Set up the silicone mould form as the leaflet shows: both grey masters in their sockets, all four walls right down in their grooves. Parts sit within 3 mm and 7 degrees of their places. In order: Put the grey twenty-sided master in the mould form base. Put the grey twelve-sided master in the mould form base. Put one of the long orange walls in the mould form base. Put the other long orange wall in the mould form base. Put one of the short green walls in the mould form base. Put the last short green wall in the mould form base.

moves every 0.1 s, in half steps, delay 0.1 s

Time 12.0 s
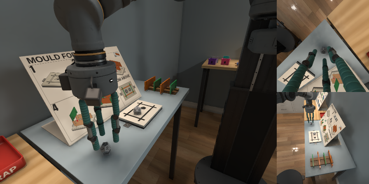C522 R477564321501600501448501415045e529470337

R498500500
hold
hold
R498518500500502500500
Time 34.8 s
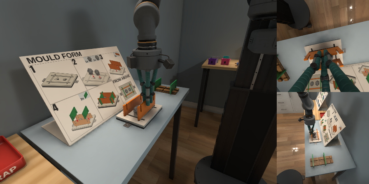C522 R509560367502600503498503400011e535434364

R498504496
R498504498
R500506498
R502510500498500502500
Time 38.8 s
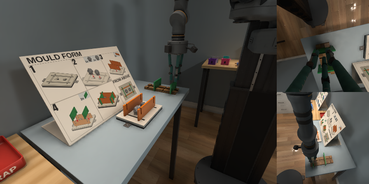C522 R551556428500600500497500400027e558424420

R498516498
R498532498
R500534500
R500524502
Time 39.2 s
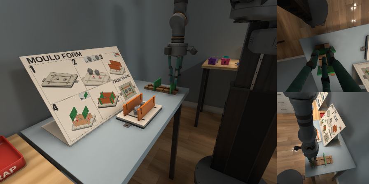C522 R551561428500600500498500400027e556429422

R500512500
hold
Re511506475
hold
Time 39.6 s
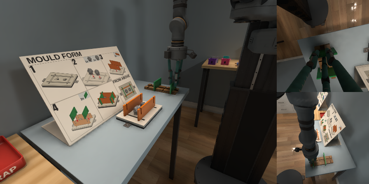C522 R551563428500600500497500400027e556431421

hold
hold
hold
hold
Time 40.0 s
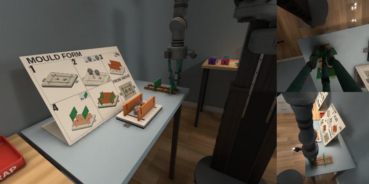C522 R551563428500600500497500400027e557431420

R500500498500500500473
hold
hold
hold
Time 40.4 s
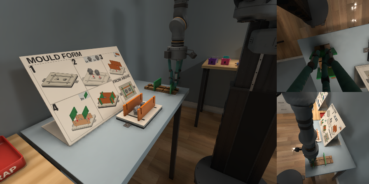C522 R551563428500600500497500400013e557431420

hold
hold
hold
hold
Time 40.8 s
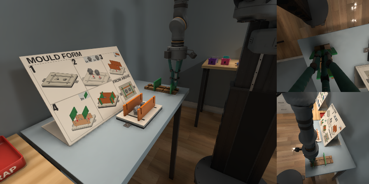C522 R551563428500600500497500400011e557431420

hold
hold
R500470500500502502500
R498442500500506502500
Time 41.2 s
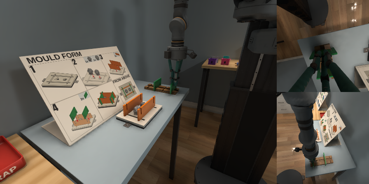C522 R550561428500600500497500400011e558429419

R498434498500518502500
R497440496498532500500
R486448486498538500500
R475458475500538500500
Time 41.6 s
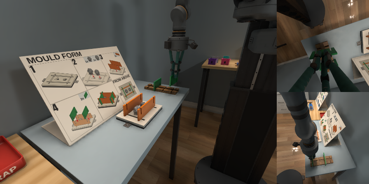C522 R550549427499600500480499402011e563418411

R466476464500538500500
R461490459500538502500
R459498457500536502500
R459498457500536502500
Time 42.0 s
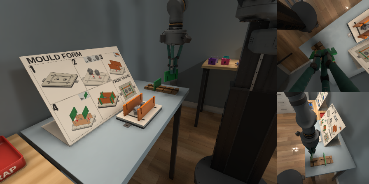C522 R542544419499600500453500412011e560417401

R459500457500538502500
R459500457500538502500
R459500455500538502500
R459498457500538502500
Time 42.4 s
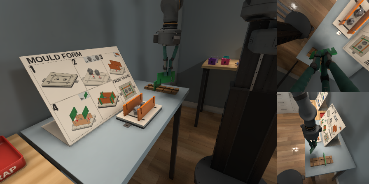C522 R533544410499600501430500428011e556418392

R459498457500538502500
R459500457500538502500
R461500455500536502500
R461500457500536502500
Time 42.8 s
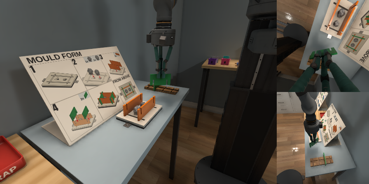C522 R524544399498600502411499454011e552420383

R459500457500538504500
R459500457500538504500
R459500455500536502500
R459500457500536502500
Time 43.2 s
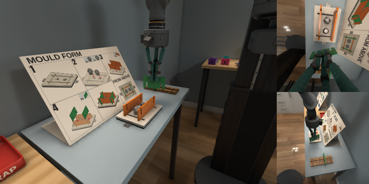C522 R516544391497600502402498478011e549422375

R462508461500534502500
R470514468500528502500
R482514480500516502500
R493508493
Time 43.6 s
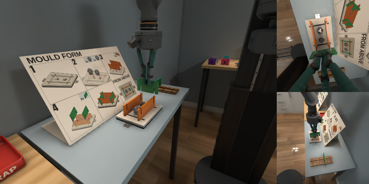C522 R509546383498600503400498501011e546426370

R500504500
hold
hold
R500500500500500498500
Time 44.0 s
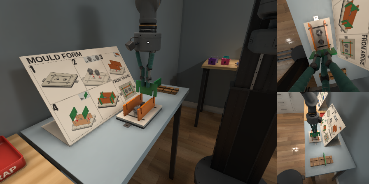C522 R508547382497600503400497502011e546427370

hold
hold
hold
R502502500500502500500
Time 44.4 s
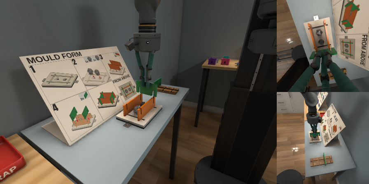C522 R508547382498600503400498502011e545427370

R502506500498502500500
R500514500
R500518500
R500522500
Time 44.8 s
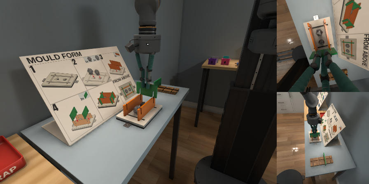C522 R508550382498600502400498503011e544429371

R500526500
R500530500
R500530500
R500528500
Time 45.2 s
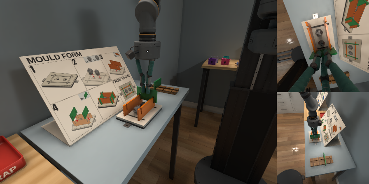C522 R509556382498600502400498503011e541433372

R498524500
R500518500
R500512500
R502508500
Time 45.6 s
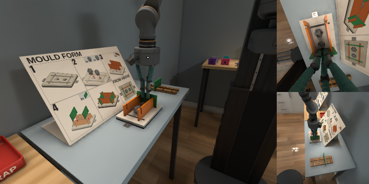C522 R508560382498600502400498502011e540436372

R504504498
R504504498
R502506500500500498500
R498510502499500494500
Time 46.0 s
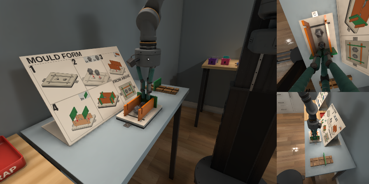C522 R509561382498600502400498503011e539437372

R498512504497500492500
R498508504497500496500
R500502502
hold
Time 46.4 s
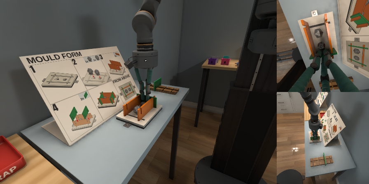C522 R508563383501600500400501503011e538439374

hold
R500502500500500498516
hold
hold
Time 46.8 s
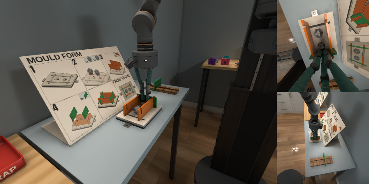C522 R508563383502600500400502503019e537439374

R500500500
hold
hold
hold
hold
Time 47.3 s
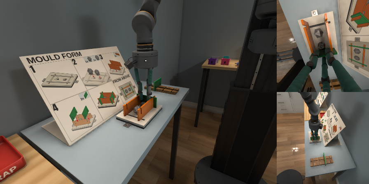C522 R508563383502600500400502503027e537439374

R502468504500502500500
R504442515500506500500
R516450548500514502500
R529476580500520500500
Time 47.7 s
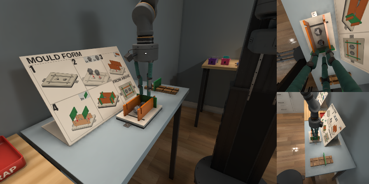C522 R510555387501600500400501508027e542433376

R535492597500524500500
R535498599500524500500
R537500599500524500500
R537500597502524498500
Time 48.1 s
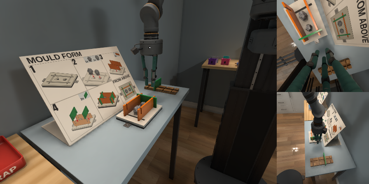C522 R517553408501600500403501525027e546431391

R535500597502524498500
R535500597500524500500
R535500597500524500500
R533500593502524500500
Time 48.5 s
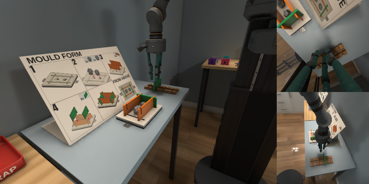C522 R525554429501600500410501543027e551432406

R527506574502518500500
R520510553502512500500
R511510527
R503508508502502500500
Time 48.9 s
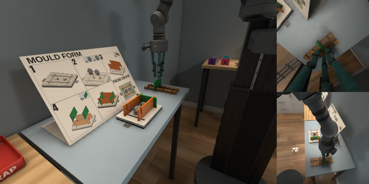C522 R529555441501600500414501552027e553435414

R500504500
hold
hold
hold
R498518498
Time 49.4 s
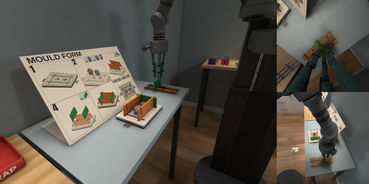C522 R529556441501600501414500552027e553435414

R498534498
R498534498
R500526500
R500514500500502500500
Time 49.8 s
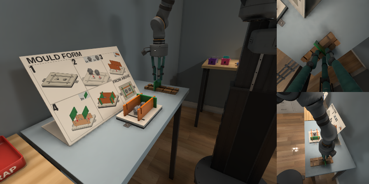C522 R529562441501600501414501552027e551440416

hold
hold
hold
R500500500500500500473
hold
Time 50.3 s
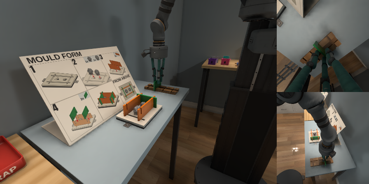C522 R529563441501600501415501553026e551440416

hold
hold
hold
hold
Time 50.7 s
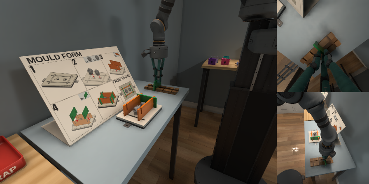C522 R529563441501600501415501553012e551440416

hold
hold
hold
hold
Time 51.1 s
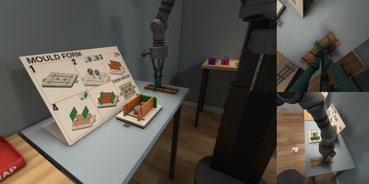C522 R529563441501600501415501553011e551440416

R500466500500496500500
R500434500500490502500
R497422492500478500500
R494428481500468500500
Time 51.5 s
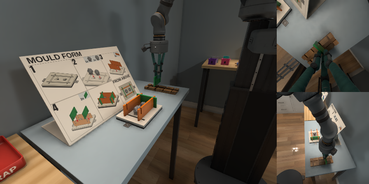C522 R529552440500600501411500545011e554432412

R483448460500464498500
R473470440500462498500
R470488428500462498500
R469496426500462500500
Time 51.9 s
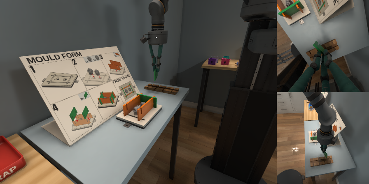C522 R524544429500600502402500518011e553426402

R469500426500462502500
R469500426500462502500
R469500426500462500500
R467500426502462500500
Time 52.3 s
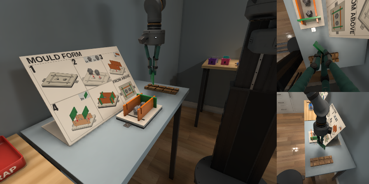C522 R517544413499600502401500489011e550425391

R467500426502462502500
R469500426500462502500
R469500426500462500500
R469500426500464500500
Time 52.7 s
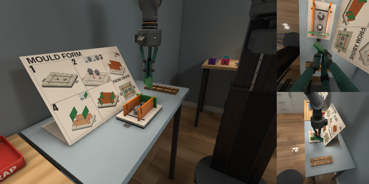C522 R510544397498600503408499461011e547425380

R469500426500464502500
R469500426500462502500
R469498424500462502500
R469498426500462500500
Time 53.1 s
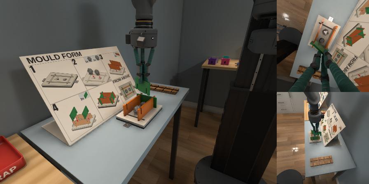C522 R503544378497600503425499434011e544426370

R469500426500462500500
R468502428502464502500
R473508436502468502500
R480514449500474502500
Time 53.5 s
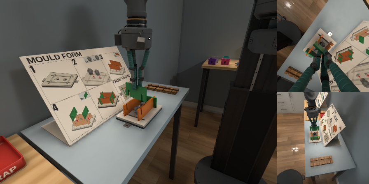C522 R497544365496600503442500418011e541428360

R487514470498486502500
R495510491
hold
R502500502500500500500
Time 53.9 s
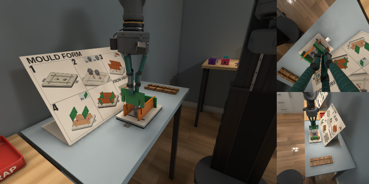C522 R495547361495600502448499415011e540430358

hold
R500500500
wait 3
R500504502
R500508502
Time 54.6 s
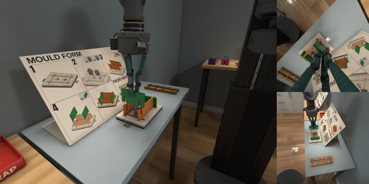C522 R495547361495600502448499415011e540431358

R500512502
R500516500
R500522500
R500526500
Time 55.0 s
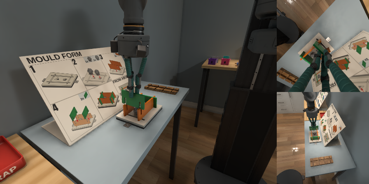C522 R496550362495600502448499415011e538433358

R500530500
R500530500
R500528500
R498524502
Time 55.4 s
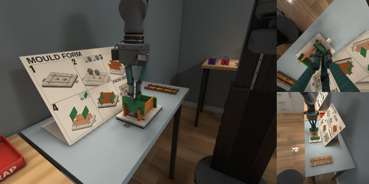C522 R495557362495600502448499415011e536437358

R498518502
R500512500
R500508500
R502506498
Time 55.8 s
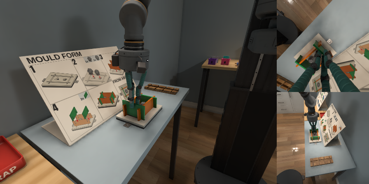C522 R495560361495600502448499415011e535440359

R502506498
R502506500
R498508502498500496500
R496510503495500491500
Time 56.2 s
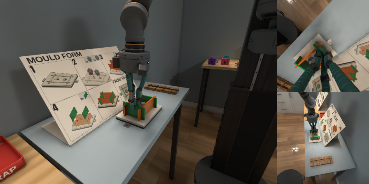C522 R496562361496600502448500415011e534441359

hold
R498502502
hold
hold
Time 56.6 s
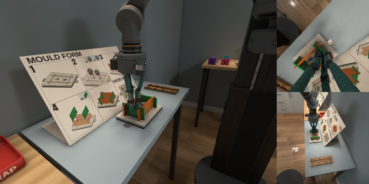C522 R495562362499600500448499415011e533442360

R500500500500500500515
hold
hold
hold
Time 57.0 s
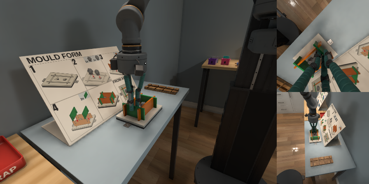C522 R495563362499600500448499415022e533442360

hold
hold
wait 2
R500476500
R500448500
